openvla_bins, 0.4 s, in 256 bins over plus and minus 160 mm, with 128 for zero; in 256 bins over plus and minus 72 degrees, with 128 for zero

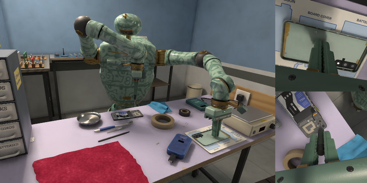R -11 1 880, -6 94 33, -1 -34 94, 11. L 334 179 712, -2 97 24, -88 10 -47, 2. Base. Camera 419, 5 -94 -34

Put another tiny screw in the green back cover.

122 133 127 122 211 157 0 128 129 128 128 128 128 13 128 128 128
